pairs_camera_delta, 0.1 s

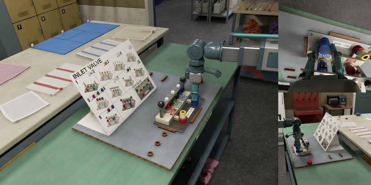R 260 12 1107, 9 84 54, -28 54 -79, 35. Camera 709, -9 -84 -54

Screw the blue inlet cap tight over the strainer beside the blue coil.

position x=+0 y=+2 z=+1 rotation rx=+0.0 ry=-0.1 rz=-0.1 grip=-11
